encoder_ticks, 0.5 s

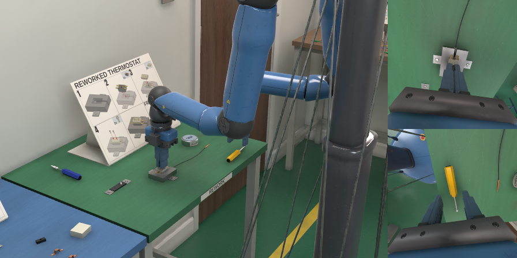R joints -18 -18 112 0 -94 105, 309 -138 60, 0 0 -100, 100 6 0, 46. L joints -14 2 90 0 -93 104, 439 125 47, -1 0 -100, -100 0 1, 5. Torso joints 841. Base. Camera -571 1480 916, 50 -76 -41, -84 -55 1
1838,1841,3323,2050,981,3243,46,1886,2075,3071,2048,994,3231,5,841,0,0,2048

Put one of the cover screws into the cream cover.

1838,1841,3323,2051,981,3243,46,1886,2077,3057,2048,1005,3231,20,841,0,0,2048
